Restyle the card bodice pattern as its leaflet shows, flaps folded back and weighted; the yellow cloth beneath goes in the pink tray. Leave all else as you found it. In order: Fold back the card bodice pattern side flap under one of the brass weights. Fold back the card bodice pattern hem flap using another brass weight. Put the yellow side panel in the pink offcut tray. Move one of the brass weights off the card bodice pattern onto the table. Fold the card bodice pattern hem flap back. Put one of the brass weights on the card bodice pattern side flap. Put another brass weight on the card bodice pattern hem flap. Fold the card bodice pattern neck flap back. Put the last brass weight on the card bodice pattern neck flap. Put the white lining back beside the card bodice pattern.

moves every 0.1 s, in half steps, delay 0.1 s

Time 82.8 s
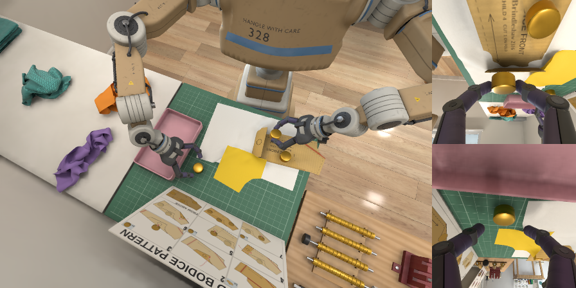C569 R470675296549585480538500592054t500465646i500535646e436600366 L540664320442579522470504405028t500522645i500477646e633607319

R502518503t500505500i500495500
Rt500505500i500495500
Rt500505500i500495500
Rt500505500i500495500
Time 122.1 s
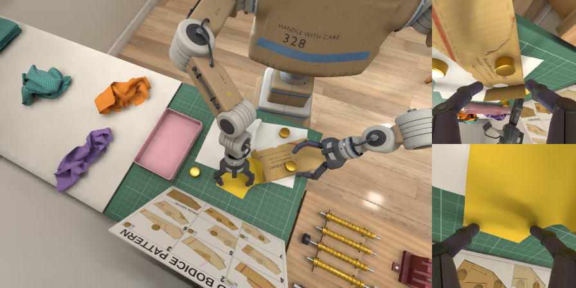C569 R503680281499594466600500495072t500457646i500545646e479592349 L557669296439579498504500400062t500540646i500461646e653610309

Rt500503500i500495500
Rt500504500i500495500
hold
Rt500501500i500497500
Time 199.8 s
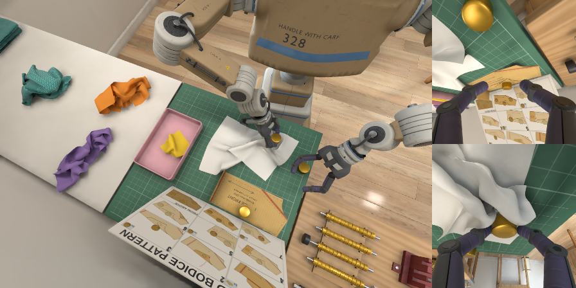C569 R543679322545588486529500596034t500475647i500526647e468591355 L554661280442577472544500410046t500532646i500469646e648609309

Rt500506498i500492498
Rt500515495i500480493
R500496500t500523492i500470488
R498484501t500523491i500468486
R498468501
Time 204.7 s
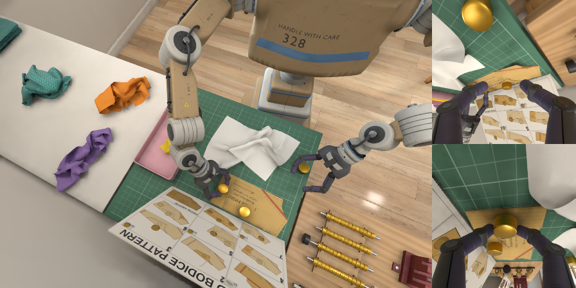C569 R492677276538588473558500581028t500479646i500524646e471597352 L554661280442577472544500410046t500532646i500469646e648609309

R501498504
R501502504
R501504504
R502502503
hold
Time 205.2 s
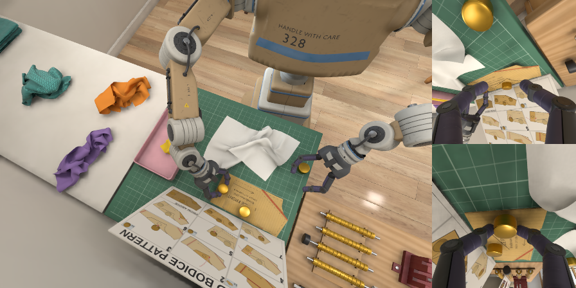C569 R492678276538588473558500581028t500479646i500524646e471598352 L554661280442577472544500410046t500532646i500469646e648609309

hold
Lt500499500i500501501
Lt500493502i500505502
Lt500470503i500508506
Lt500450497i500517508
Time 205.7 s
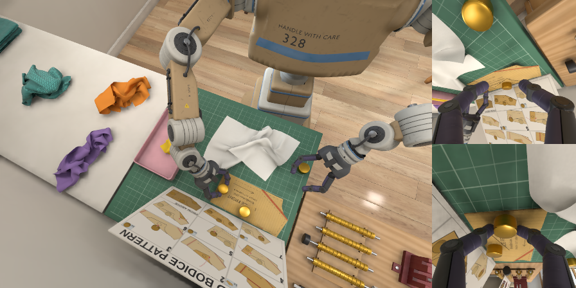C569 R492678276538588473558500581028t500479646i500524646e471598352 L554661280442577472544500410034t500523648i500472649e648609309

Lt500438483i500518507
Lt500457483i500516503
hold
Lt500484489i500510500
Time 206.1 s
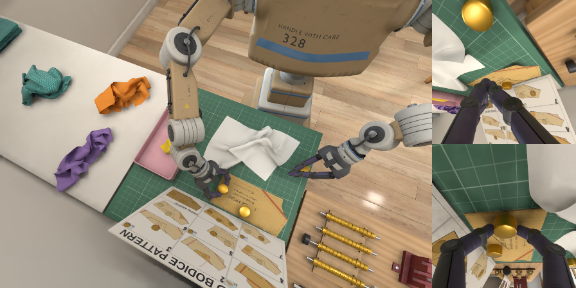C569 R492678276538588473558500581028t500479646i500524646e471598352 L554661280442577472544500410000t500480645i500470658e648609309

Lt500490492i500518496
Lt500500497i500523484
Lt500514500i500522465
Lt500518501i500517455
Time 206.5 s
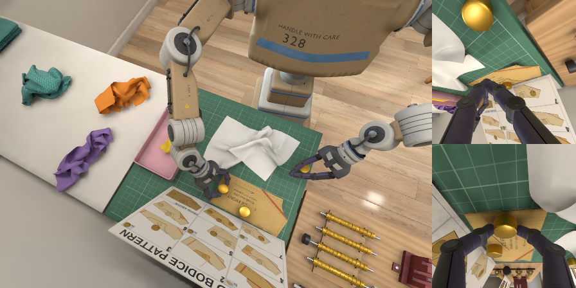C569 R492678276538588473558500581028t500479646i500524646e471598352 L554661280442577472544500410000t500482644i500474654e648609309

Lt500519502i500512461
Lt500512502i500511472
Lt500506500i500498491
Lt500502500i500499497
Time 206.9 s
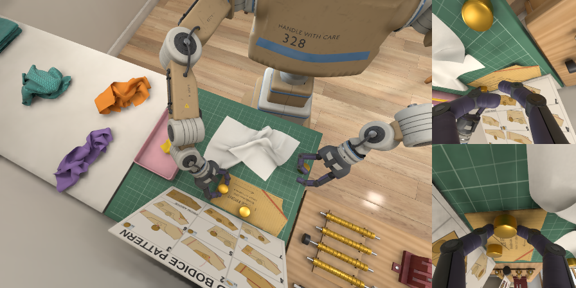C569 R492678276538588473558500581028t500479646i500524646e471598352 L554661280442577472544500410000t500500644i500488610e648609309

L500500500500498500500t500501501
L492514488506488501500i500501499
L484530477512480504500t500499501
L479538468515474504500
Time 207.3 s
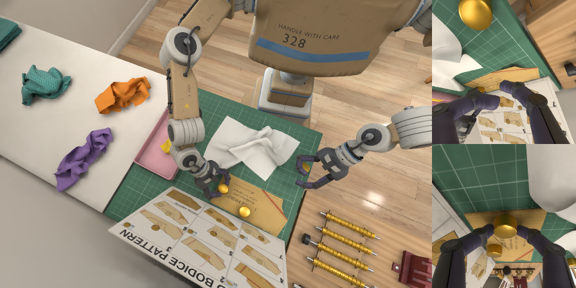C569 R492678276538588473558500581028t500479646i500524646e471598352 L553664278444577471549503413000t500502645i500487609e647610309

L478540464513472506500
L480536467512474504500t500499500i500501499
L485530474509478503500
L491516487507486503500
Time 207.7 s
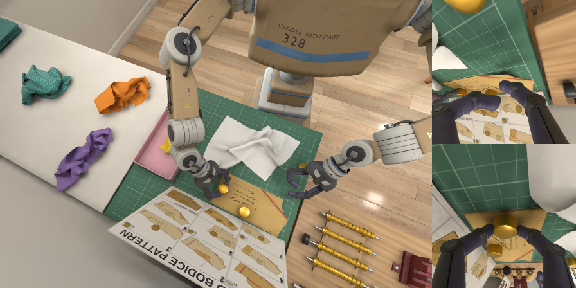C569 R492678276538588473558500581028t500479646i500524646e471598352 L549672271447579469563513424000t500500646i500488609e639615309

L498504497
hold
hold
L501510502
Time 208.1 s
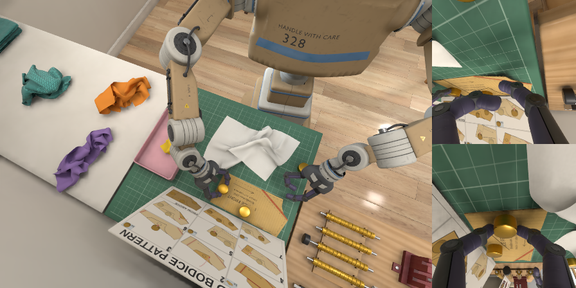C569 R492678276538588473558500581028t500479646i500524646e471598352 L548674270447579468566515427000t500500646i500488608e636616309

L500524500
L500526500
L500520500
L498514501
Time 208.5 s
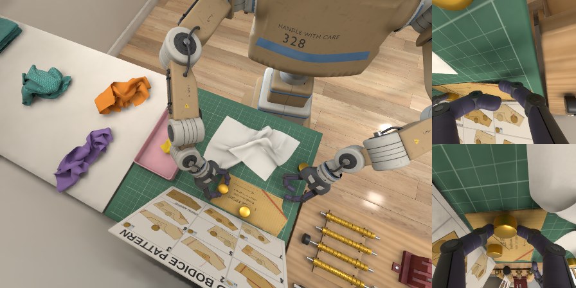C569 R492678276538588473558500581028t500479646i500524646e471598352 L548679269447579468566515427000t500500646i500488608e636618310

L499508503
L501502502
hold
Lt500501501
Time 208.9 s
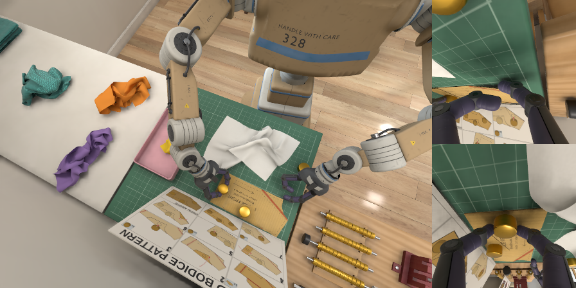C569 R492678276538588473558500581028t500479646i500524646e471598352 L547680269447579468566515427000t500499645i500488608e636620310

hold
L499500503t500502502
L496498501
L493496500
L492492498t500503502
L493488497
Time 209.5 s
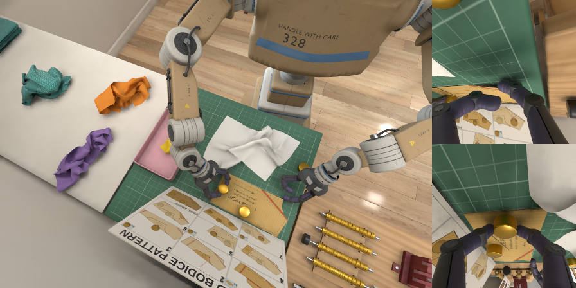C569 R492678276538588473558500581028t500479646i500524646e471598352 L546680269447579468566515427000t500499646i500488608e634619310

L491482494
L491478494
L487476492
L483478490
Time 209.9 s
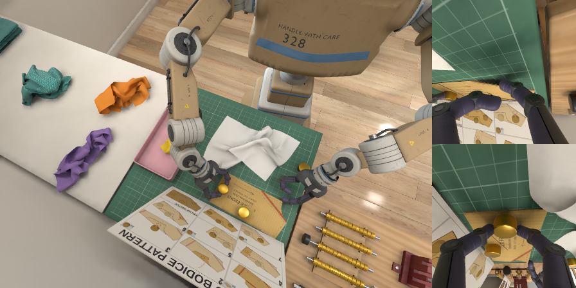C569 R492678276538588473558500581028t500479646i500524646e471598352 L544677267447579468566515427000t500501647i500488608e631617310

L481482486
L479488487t500499499
L478494486t500498499
L478502486t500498499
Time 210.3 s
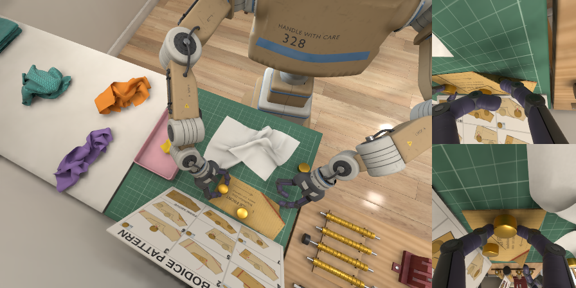C569 R492678276538588473558500581028t500479646i500524646e471598352 L540675264447579469566515427000t500501647i500488608e625614311

L481508486
L483514490t500499499
L487518492498500501500
L492520496t500501500
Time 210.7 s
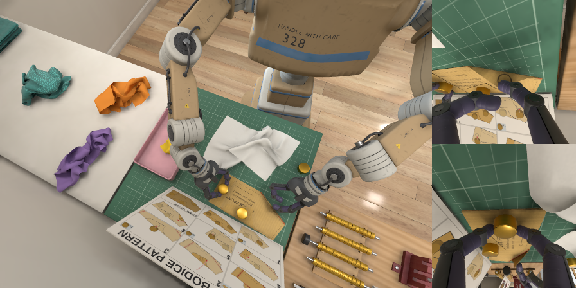C569 R492678276538588473558500581028t500479646i500524646e471598352 L536677260447579469566515427000t500499645i500488608e618615313

L499512498
hold
Lt500503502
Lt500504503
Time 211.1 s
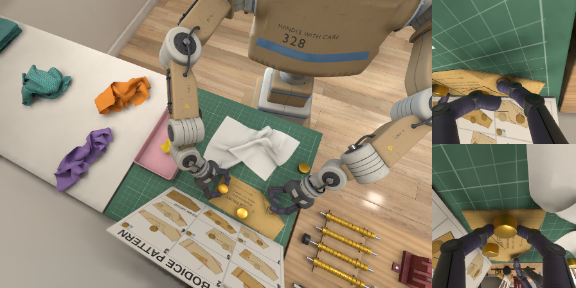C569 R492678276538588473558500581028t500479646i500524646e471598352 L535679260447578468566515426000t500497644i500488608e617615313

hold
Lt500505503
hold
Lt500506503
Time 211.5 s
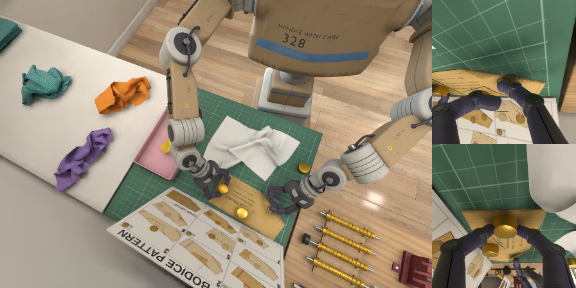C569 R492678276538588473558500581028t500479646i500524646e471598352 L535679260447578468566515426000t500498645i500488608e617616313

hold
Lt500506503
Lt500506503
Lt500507503
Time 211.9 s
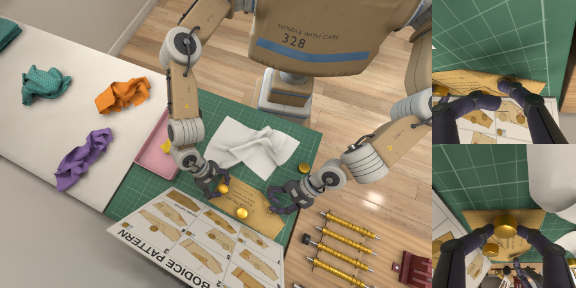C569 R492678276538588473558500581028t500479646i500524646e471598352 L535679260447578468566515426000t500499646i500488608e617616313

hold
hold
hold
hold
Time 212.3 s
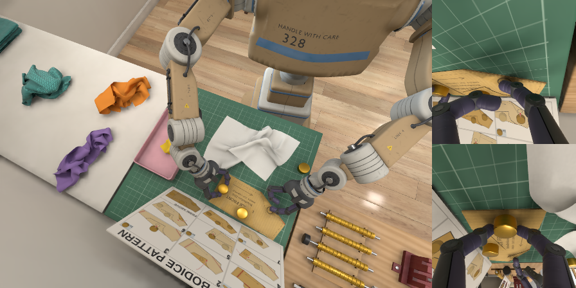C569 R492678276538588473558500581028t500479646i500524646e471598352 L535679260447578468566515426000t500500646i500488608e617616313

hold
L509484506
L517468510
L529450519
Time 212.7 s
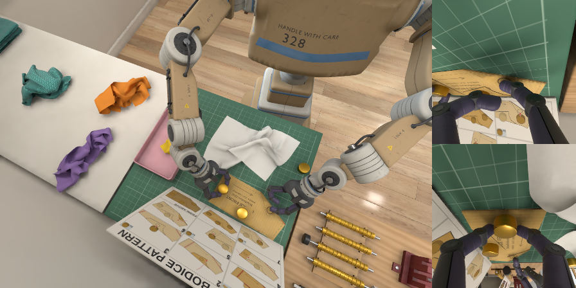C569 R492678276538588473558500581028t500479646i500524646e471598352 L535677260447579468566515426000t500504648i500488608e619614312

L539444527t500497499
L541446528t500495498
L537452526e539478490
L524470518e523478494
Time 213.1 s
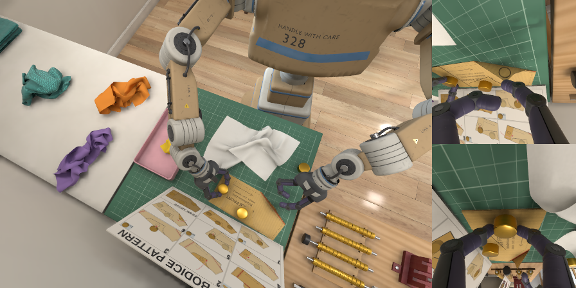C569 R492678276538588473558500581028t500479646i500524646e471598352 L541668264447578468566515426000t500502647i500488608e628612310

Le503488498
hold
hold
Li500500501
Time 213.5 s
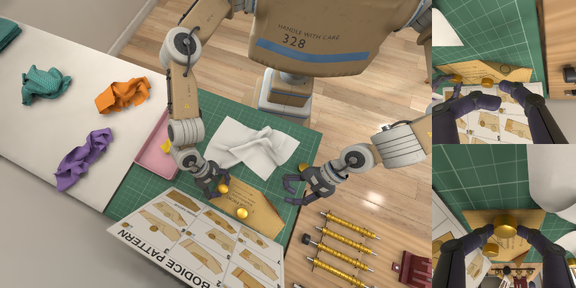C569 R492678276538588473558500581028t500479646i500524646e471598352 L544665266447579468566515426000t500500646i500488608e632609309

Lt500510503i500497511
Lt500535507i500480531
Lt500555505i500454538
Lt500555499i500444526
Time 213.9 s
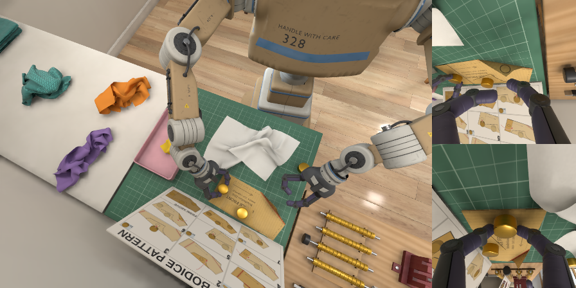C569 R492678276538588473558500581028t500479646i500524646e471598352 L544665266447579468566515426044t500532654i500471638e632609309

Lt500543493i500460510
Li500477499
Lt500511496
hold
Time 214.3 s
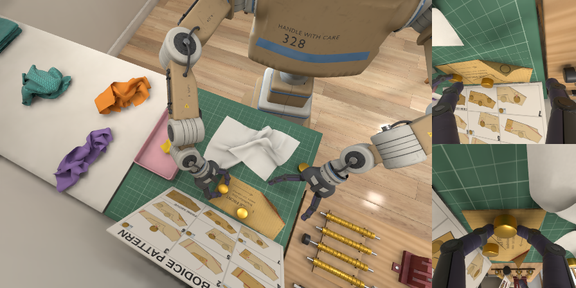C569 R492678276538588473558500581028t500479646i500524646e471598352 L544665266447579468566515426126t500574647i500427647e632609309

L505496504t500495499i500505499
L508496509497502499500t500488500i500512500
L514498514497506499500t500488500
L520500523497508499500t500490500i500511500
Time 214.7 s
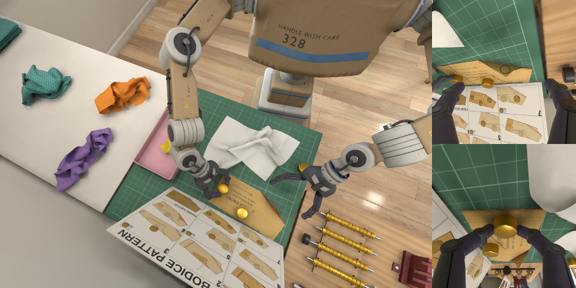C569 R492678276538588473558500581028t500479646i500524646e471598352 L545665267447578468565514426114t500566647i500435647e633609309

L523500528496510501500t500493500i500511500
L527498533493512500500i500511500
L531498535494512499500t500495500i500511500
L532500537494512499500t500494499i500511499
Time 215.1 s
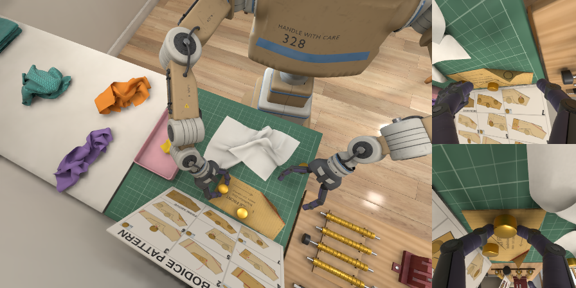C569 R492678276538588473558500581028t500479646i500524646e471598352 L550665272445577469560511420093t500557647i500447647e640611308

L532500537496514501500t500493500i500511500
L532500537496514501500t500492500i500505500
L532500537493512500500t500492500i500505500
L532500537493512500500t500492500
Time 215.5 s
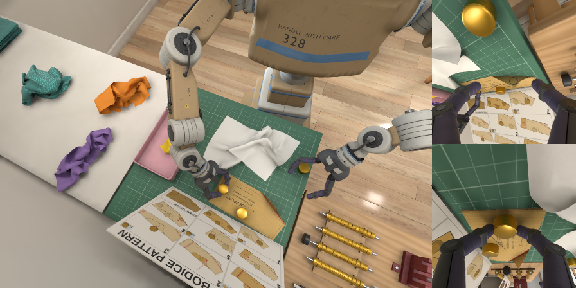C569 R492678276538588473558500581028t500479646i500524646e471598352 L557666281442576470551506414072t500547646i500458647e651613309

L531500535494514499500t500497500i500501500
L532500537494514499500t500499500i500510499
L532500537494514499500t500497500i500501500
L528502534494512499500t500493499i500510499
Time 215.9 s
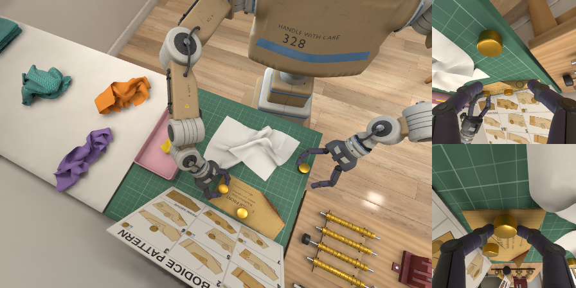C569 R492678276538588473558500581028t500479646i500524646e471598352 L563666288439575473543502410062t500543646i500464646e660615311

L524506532494510499500t500497500i500497501
L519510528
L513512523
L508510516
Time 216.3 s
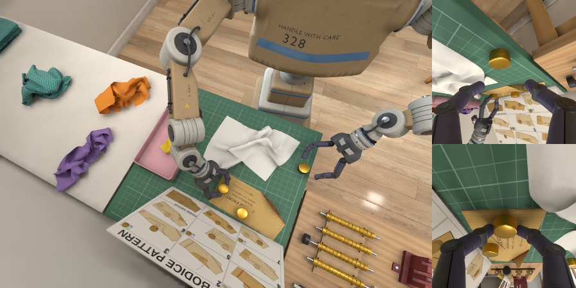C569 R493678276538588473558500581028t500479646i500524646e471598352 L567668293439574473539499408060t500539646i500463647e664616313

L506508513
hold
hold
hold
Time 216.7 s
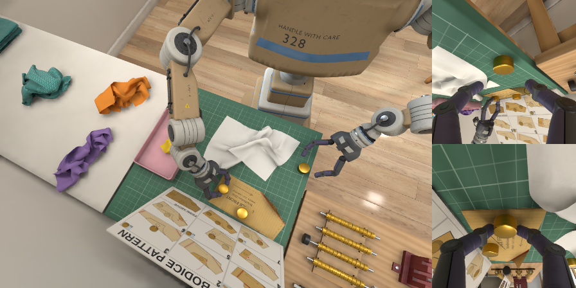C569 R493678276538588473558500581028t500479646i500524646e471598352 L568670295439574473539500408061t500540646i500461647e665617313

L492520498t500495500i500505500
L484542494
L487546494t500495500i500505500
L494534499t500495500i500506500
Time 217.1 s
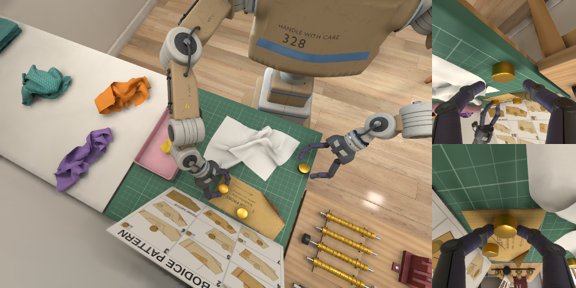C569 R493678276538588473558500581028t500479646i500524646e471598352 L566677293439575474539500408053t500535646i500466647e663622314

L499520503t500494500i500506500
Lt500494500i500506500
Lt500494499i500506499
Lt500494499i500506499
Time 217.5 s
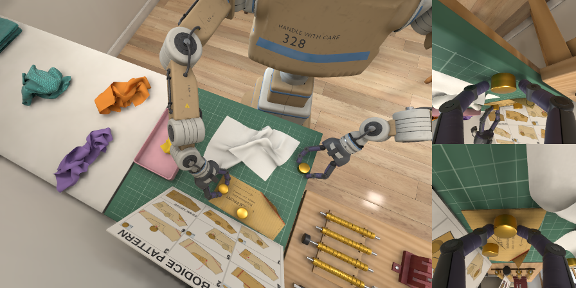C569 R493678276538588473558500581028t500479646i500524646e471598352 L566679293439574474539500408041t500529646i500471647e664624314

Lt500494500i500506500
Li500502500
Lt500497499i500507498
Lt500489496i500519494
Lt500481492i500530487
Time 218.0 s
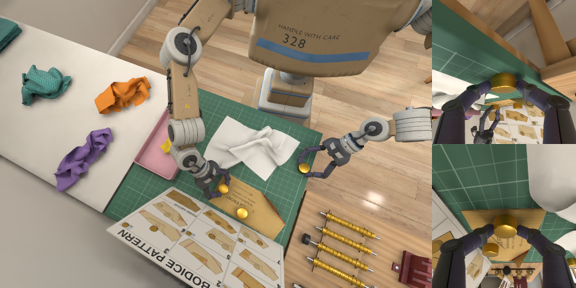C569 R493678276538588473558500581028t500479646i500524646e471598352 L566679294439574474539500408032t500524646i500475647e664624314

L500494500t500479491i500531486
L498480497t500478491i500531486
L493462490i500530487
L482448469t500479492
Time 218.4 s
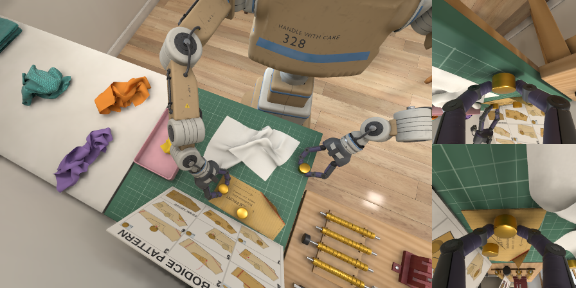C569 R493678276538588473558500581028t500479646i500524646e471598352 L565676292439574474539500408029t500523645i500477646e663622313

L468446449
L454464432
L444486424e430482485
L439498420e420488489
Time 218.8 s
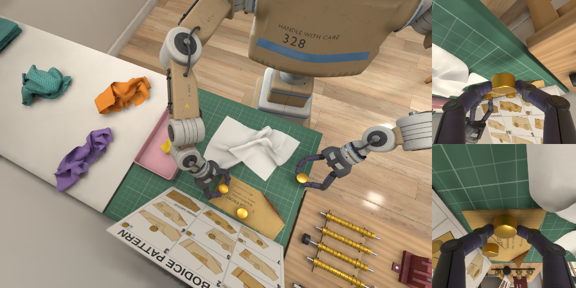C569 R493678276538588473558500581028t500479646i500524646e471598352 L556670279439575474539500408028t500523645i500477646e652617310

L442502424e415488492
L447506439
L453506455
L464504471
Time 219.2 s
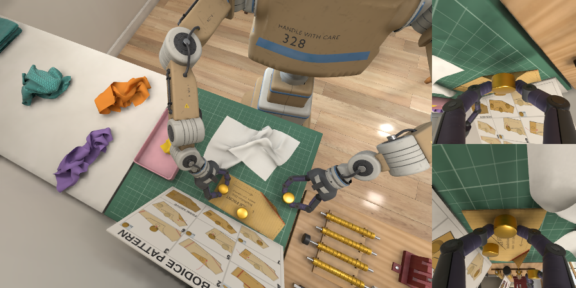C569 R492678276538588473558500581028t500479646i500524646e471598352 L544671265439575475539500408028t500523645i500477646e636615309

L472502480
L479500487
L484500491
L486502493
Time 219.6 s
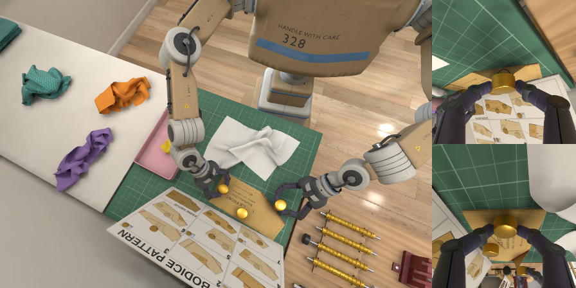C569 R492678276538588473558500581028t500479646i500524646e471598352 L539672262439575474539500408028t500523645i500477646e628614310

L486504493
L487506494
L488508496
L489510495
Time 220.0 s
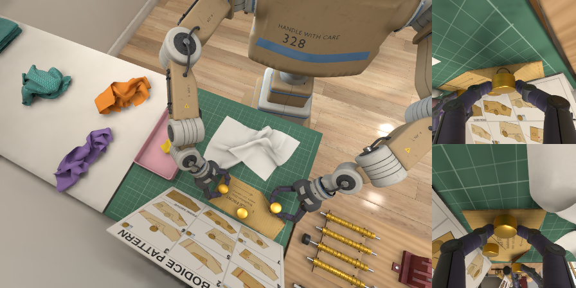C569 R492678276538588473558500581028t500479646i500524646e471598352 L536674260439574474539500408028t500523645i500477646e624614311

L491510497
L493508500
L494506502
L497502502
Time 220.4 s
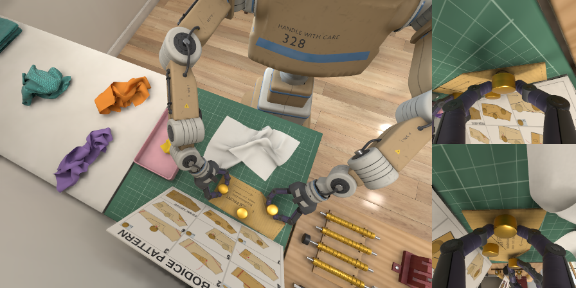C569 R492678276538588473558500581028t500479646i500524646e471598352 L533677258439574474539500408028t500523645i500477646e618615313

hold
hold
hold
hold
L506498506
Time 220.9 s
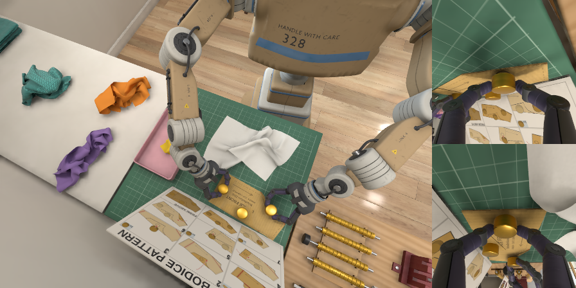C569 R492678276538588473558500581028t500479646i500524646e471598352 L533677258439574474539500408028t500522645i500477646e618615313

hold
hold
L503496505
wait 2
L503498505
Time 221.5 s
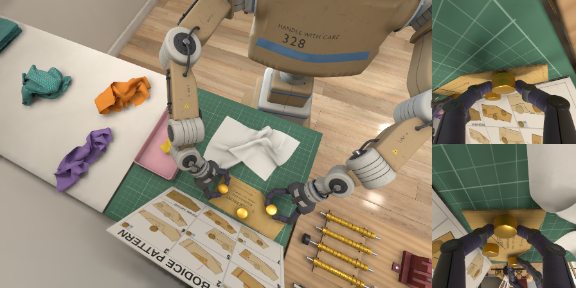C569 R492678276538588473558500581028t500479646i500524646e471598352 L533677259439574473539500408028t500523645i500477646e619615313

L503502505
L502504503
L502502503
hold
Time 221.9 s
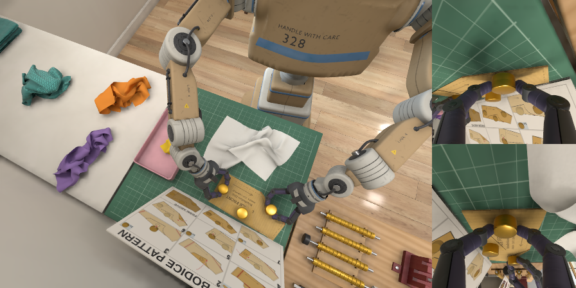C569 R492678276538588473558500581028t500479646i500524646e471598352 L533678258439574474539500408028t500522645i500477646e618616313

hold
hold
L505498504
hold
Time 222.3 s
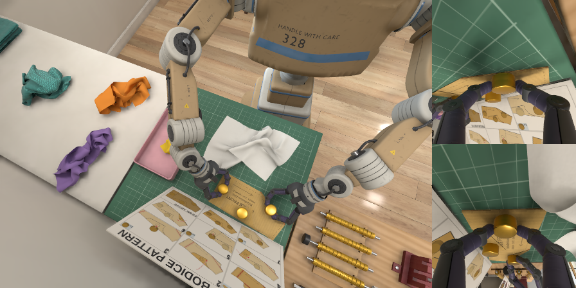C569 R492678276538588473558500581028t500479646i500524646e471598352 L533679258439574474539500408028t500522645i500477646e618616313

hold
hold
R502498503t500511496i500483495 L503498505t500489497i500516495
Rt500499500i500499500 Lt500501500i500501500
Rt500498500i500502500 Lt500502500i500498500
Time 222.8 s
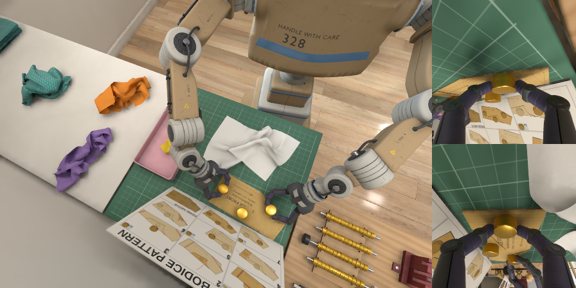C569 R492678276538588473558500581029t500479646i500524646e471598352 L533679259439574473539499408029t500523645i500477646e618616313

Rt500496500i500504500 Lt500504500i500496500
Rt500489500i500510500 Lt500509500i500490500
Rt500480500i500517500 Lt500512500i500487500
Rt500485500i500513500 Lt500509500i500491500
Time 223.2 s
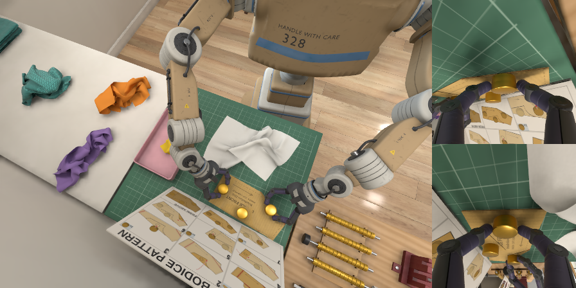C569 R492678276538588473558500581039t500473646i500529647e471598352 L533679259439574474539500408039t500528646i500473646e618616313

Rt500493500i500506500 Lt500504500
hold
hold
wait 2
R502486506 L505486504500504500500
